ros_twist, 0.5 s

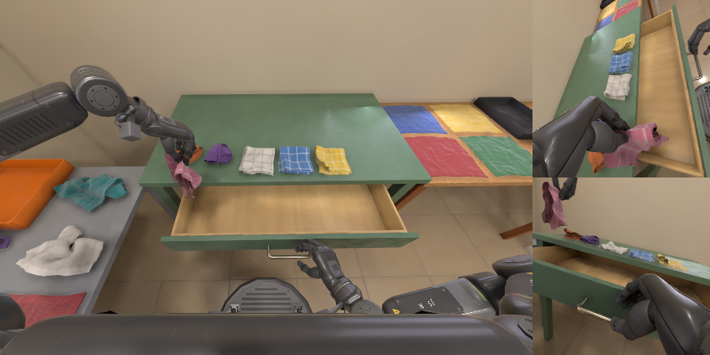R 222 -105 816, 33 49 -80, 92 1 39, 23, tips 15 28 125, 21 66 126, 4 66 125, -12 66 122, -27 68 109. L 420 229 1038, -10 15 -98, -57 81 17, 0, tips 13 -40 125, 23 -50 126, 5 -53 126, -13 -47 121, -28 -49 109. Base. Head 0 52. Camera 73 0 1416, 60 0 -80, 0 -100 0

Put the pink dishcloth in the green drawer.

right_twist: {linear: {x: 0.001, y: -0.017, z: 0.018}, angular: {x: 0.03, y: 0.03, z: 0.02}}
right_gripper: {position: 0.023}
right_thumb: {thumb_x: 0.000, thumb_y: 0.000, thumb_z: 0.000}
right_index: {index_x: 0.000, index_y: 0.000, index_z: 0.000}
right_middle: {middle_x: 0.000, middle_y: 0.000, middle_z: 0.000}
right_ring: {ring_x: 0.000, ring_y: 0.000, ring_z: 0.000}
right_little: {little_x: 0.000, little_y: 0.000, little_z: 0.000}
left_twist: {linear: {x: 0.000, y: 0.000, z: 0.000}, angular: {x: 0.00, y: 0.00, z: 0.00}}
left_gripper: {position: 0.000}
left_thumb: {thumb_x: 0.000, thumb_y: 0.000, thumb_z: 0.000}
left_index: {index_x: 0.000, index_y: 0.000, index_z: 0.000}
left_middle: {middle_x: 0.000, middle_y: 0.000, middle_z: 0.000}
left_ring: {ring_x: 0.000, ring_y: 0.000, ring_z: 0.000}
left_little: {little_x: 0.000, little_y: 0.000, little_z: 0.000}
cmd_vel: {linear: {x: 0.000, y: 0.000}, angular: {z: 0.000}}
head: {pan: 0.00, tilt: 0.00}
